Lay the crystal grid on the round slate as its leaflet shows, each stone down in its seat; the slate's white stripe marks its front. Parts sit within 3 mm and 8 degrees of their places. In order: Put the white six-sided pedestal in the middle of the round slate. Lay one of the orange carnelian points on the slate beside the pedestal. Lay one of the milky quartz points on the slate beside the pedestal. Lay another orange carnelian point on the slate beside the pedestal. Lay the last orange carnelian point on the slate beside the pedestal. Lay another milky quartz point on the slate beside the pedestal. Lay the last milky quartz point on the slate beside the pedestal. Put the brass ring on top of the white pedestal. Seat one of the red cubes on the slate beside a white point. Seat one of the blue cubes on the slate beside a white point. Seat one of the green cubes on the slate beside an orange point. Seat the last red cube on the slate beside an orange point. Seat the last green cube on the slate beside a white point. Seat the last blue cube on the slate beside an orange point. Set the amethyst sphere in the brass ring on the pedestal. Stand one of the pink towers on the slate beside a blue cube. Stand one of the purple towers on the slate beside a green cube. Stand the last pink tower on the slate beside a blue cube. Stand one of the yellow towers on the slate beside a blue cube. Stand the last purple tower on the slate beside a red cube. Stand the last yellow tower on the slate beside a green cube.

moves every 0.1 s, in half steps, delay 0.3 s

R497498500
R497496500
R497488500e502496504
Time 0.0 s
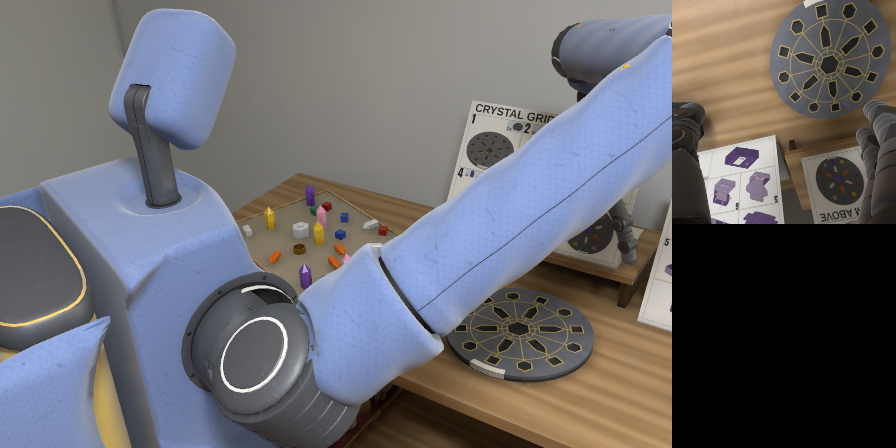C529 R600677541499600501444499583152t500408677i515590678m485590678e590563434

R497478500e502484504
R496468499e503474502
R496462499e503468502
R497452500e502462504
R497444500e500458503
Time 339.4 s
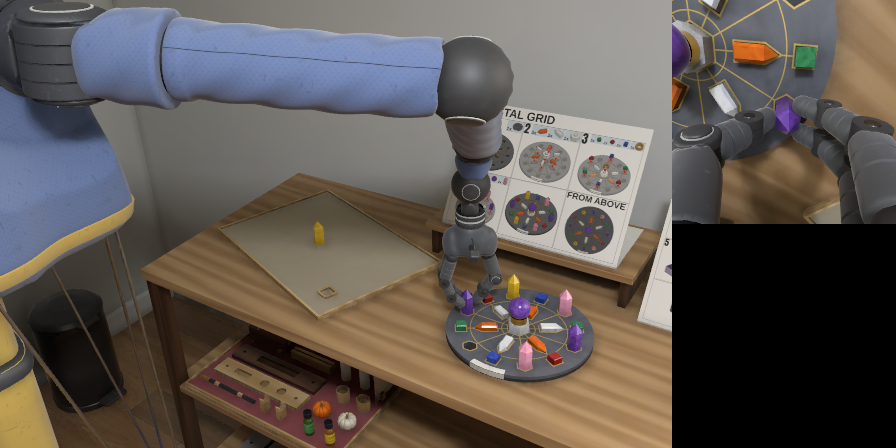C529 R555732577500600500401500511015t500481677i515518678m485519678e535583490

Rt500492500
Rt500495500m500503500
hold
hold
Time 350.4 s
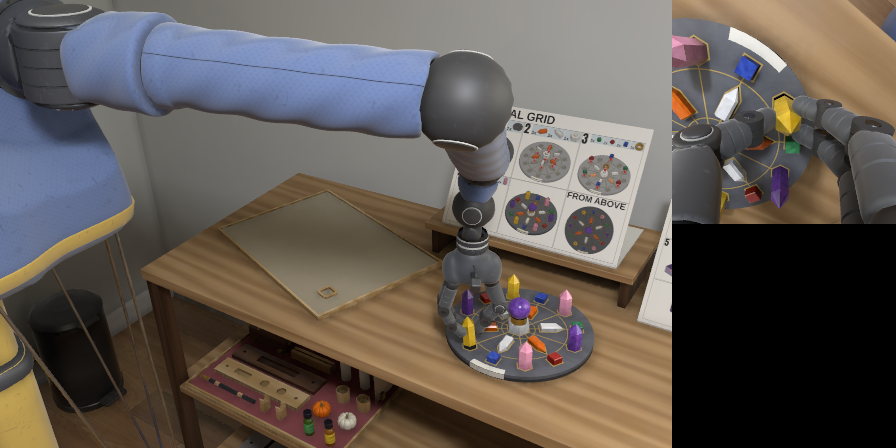C529 R551729547500600500401500514013t500482676i515517678m485519678e528580462

R497506500
R497504500
R497502500
R497502500
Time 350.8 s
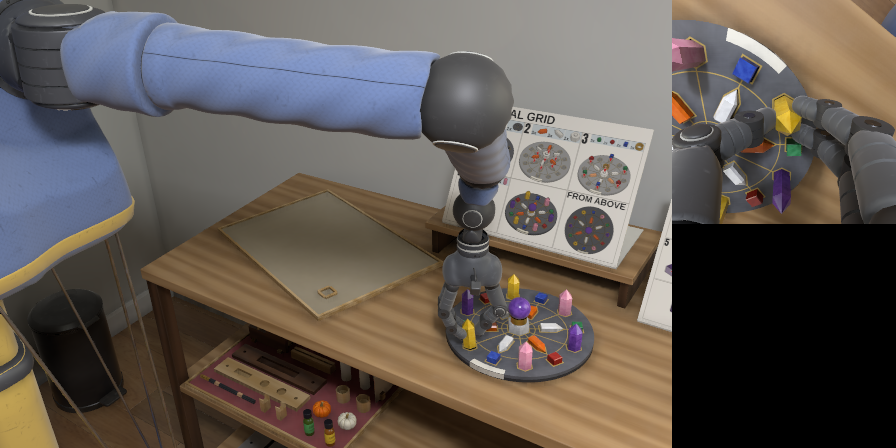C529 R551731547500600500401500516013t500482676i515517678m485519678e528580462

hold
R497500500
hold
hold
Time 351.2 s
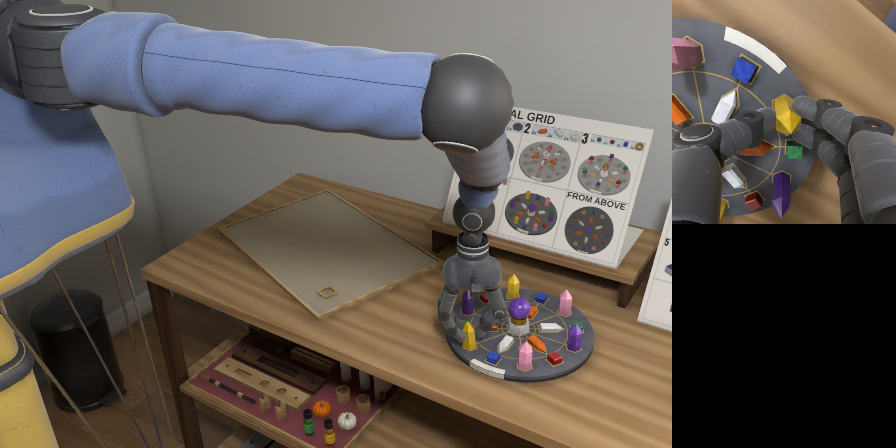C529 R551732547500600500401500516013t500482676i515517678m485519678e529581463

hold
Rt500504499i500496499m500496499
Rt500501500i500499500m500499500
Rt500499500i500502500m500502500
Rt500497500i500503500m500503500
Rt500496500i500504500m500504500
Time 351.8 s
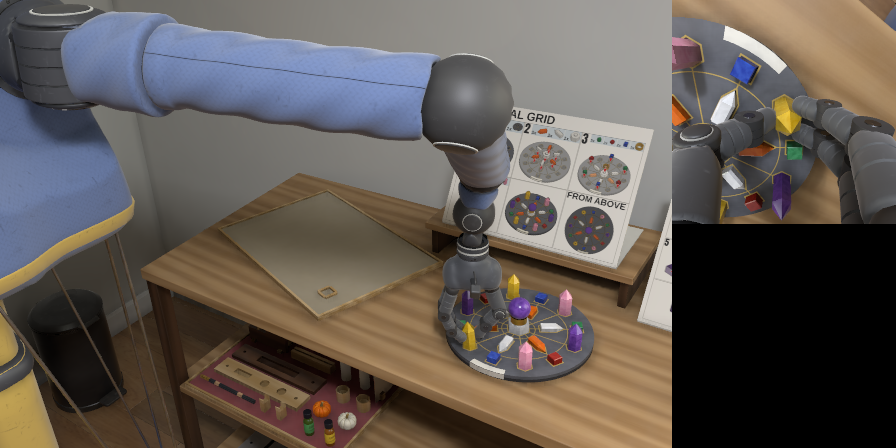C529 R551733547500600500401500516014t500482676i515517678m485519678e529581463

Rt500492500i500507500m500507500
Ri500507500
Ri500505500m500503500
Ri500502500
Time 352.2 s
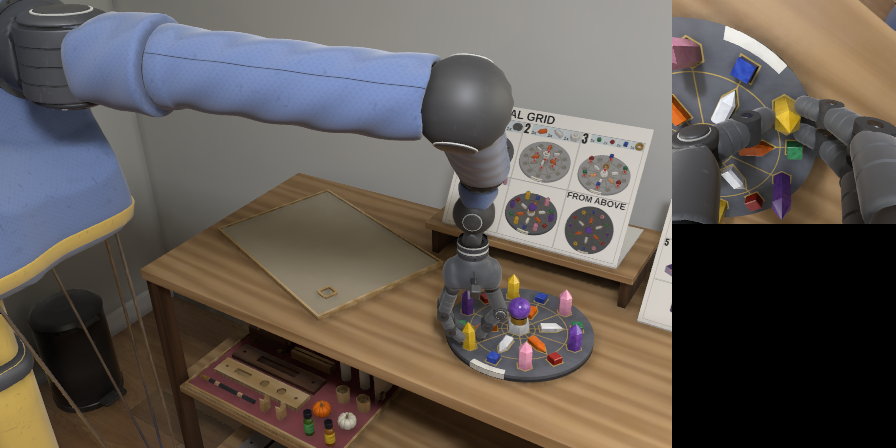C529 R551733547500600500401500516020t500479677i515520678m485522678e529581463

hold
hold
R496494499
hold
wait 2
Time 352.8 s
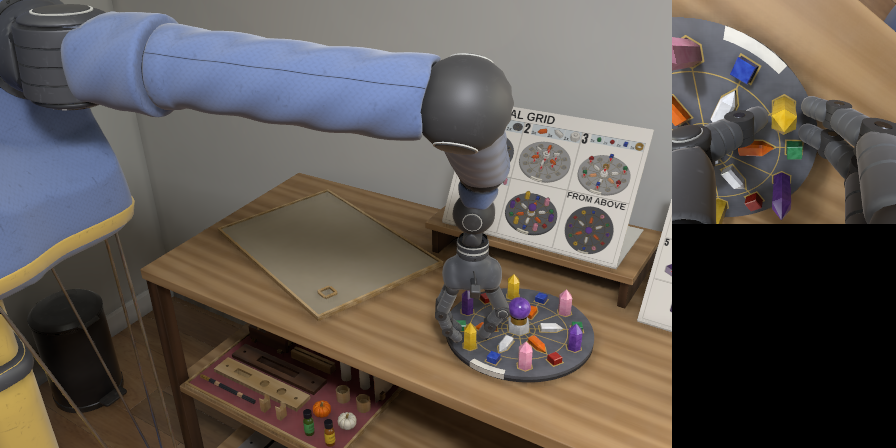C529 R551733548500600500401500516032t500472677i515527678m485527678e529581463

R500488500
R498478499
R497460500
R497444500e497480488
R507426500e496470485
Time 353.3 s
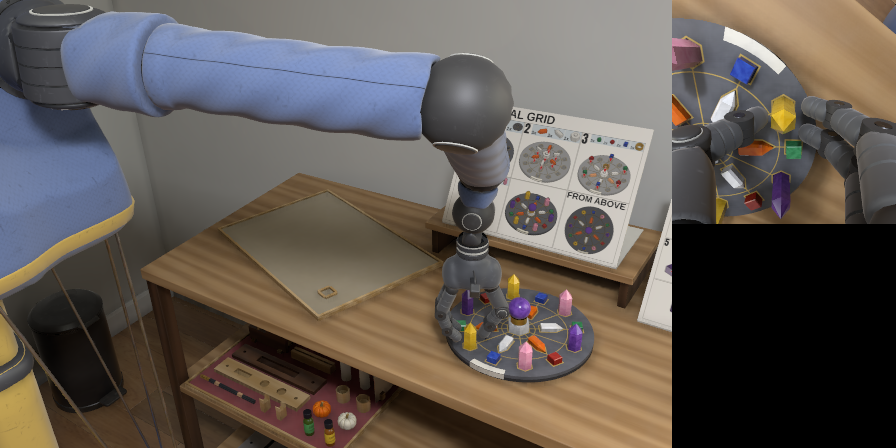C529 R551732547500600500401500516032t500472677i515527678m485527678e528581462

R516416499t500496500i500504500m500504500e494472481
R528408496497502500500t500487500i500512500m500512500
R535402496t500480500i500520500m500520500
R542402496t500475500i500525500m500525500
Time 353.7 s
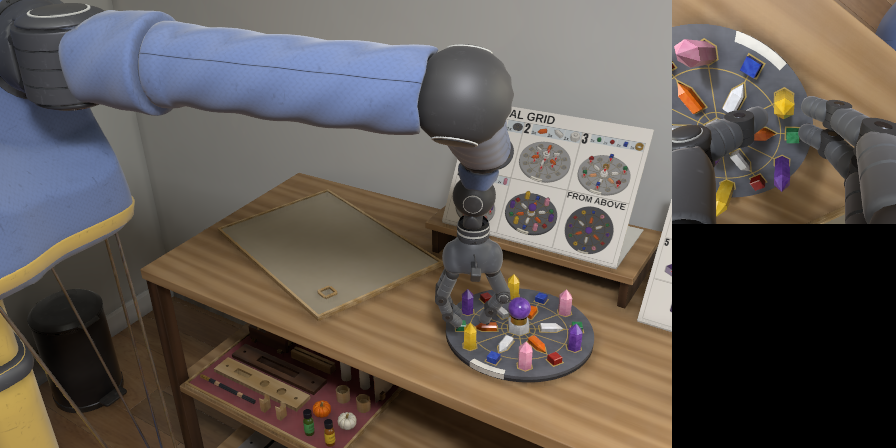C529 R551721547500600501401500516032t500472677i515527678m485527678e527576458

R549408494t500473500i500527500m500527500
R556422494t500476500i500526500m500526500
R561440495t500483500e506478512
R555470496498500499500
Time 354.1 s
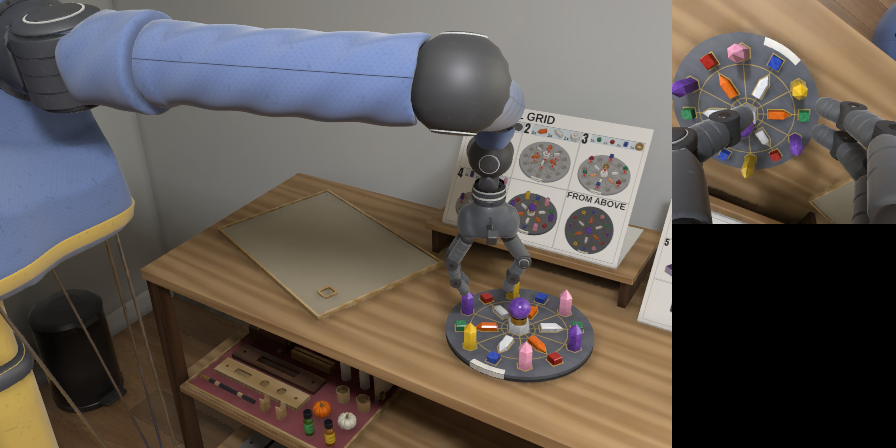C529 R559701546500600500401500517069t500453677i515545678m485545678e525571453

R545494496
R526512495
R510510497
R498506499
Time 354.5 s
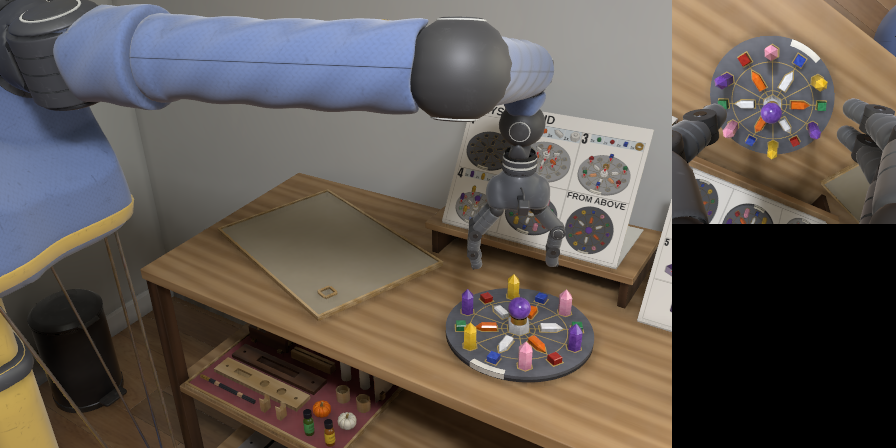C529 R571689545500600500401500517118t500429677i515569679m485569679e526567454

hold
hold
R497496500
hold
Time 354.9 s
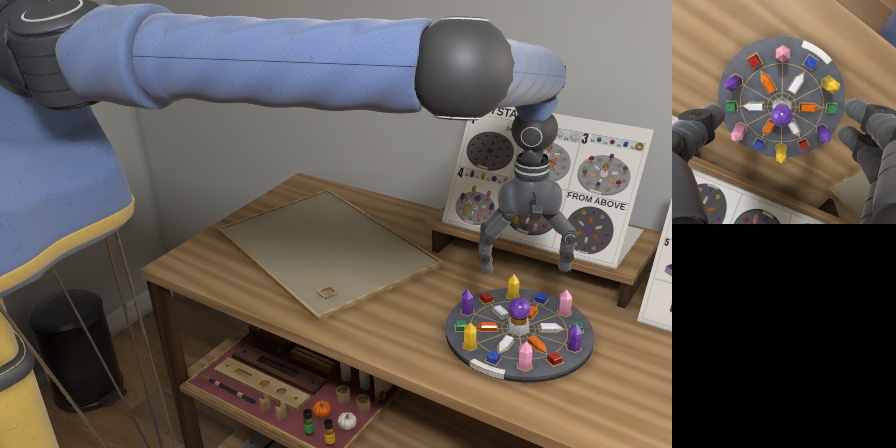C529 R575692544500600500401500517119t500428677i515570678m485570678e526567456

hold
hold
hold
hold
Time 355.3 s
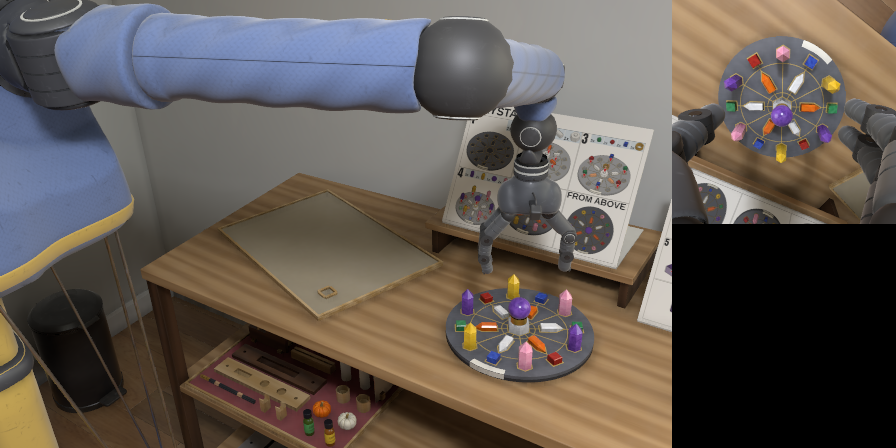C529 R575692544500600500401500517119t500428677i515570678m485570678e526567456

hold
hold
hold
hold
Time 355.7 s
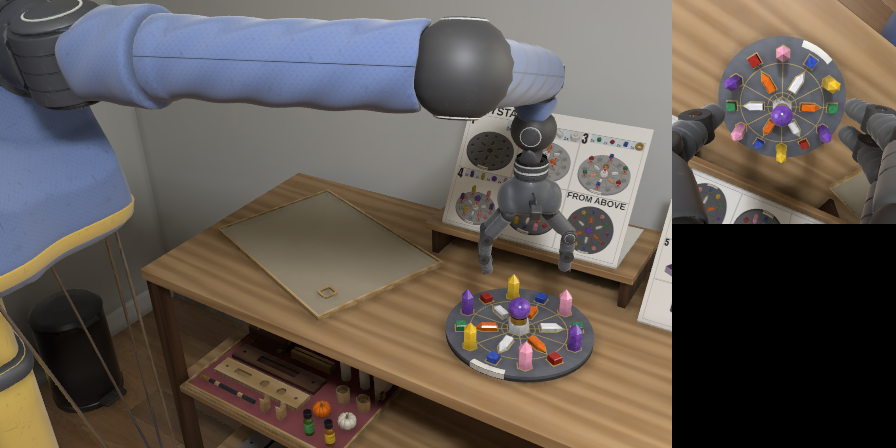C529 R575692544500600500401500517119t500428677i515570678m485570678e526567456

done
